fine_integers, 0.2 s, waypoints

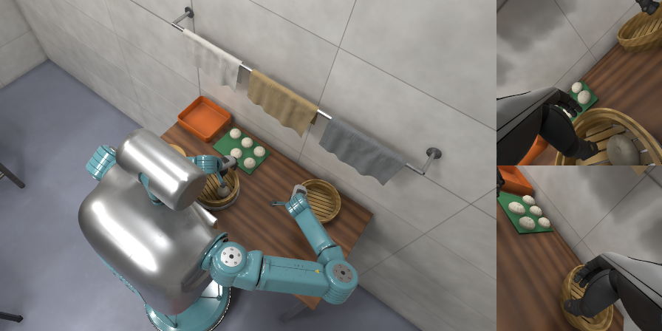R 462 -239 132, 0 0 -100, 97 26 0, 36, tips 15 21 125, 21 72 125, 4 72 125. L 404 57 104, 0 0 -100, -100 1 0, 62, tips 15 -8 124, 21 -86 126, 4 -86 125. Base. Camera -130 -379 1372, 42 27 -87, 62 -79 6
46189,-23925,13232,-19087,-24943,-14,3557,1522,2144,12471,2097,7200,12524,441,7201,12539,40368,5665,10416,-22102,22305,32,6231,1466,-834,12435,2127,-8562,12553,425,-8568,12533,0,0,0

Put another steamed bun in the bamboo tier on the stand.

46167,-23935,13223,-19086,-24941,-13,3564,1531,2139,12467,2094,7207,12521,463,7136,12519,42571,6698,10216,-20595,23702,30,6465,1466,-634,12435,2123,-8625,12552,425,-8668,12533,19,-22,0
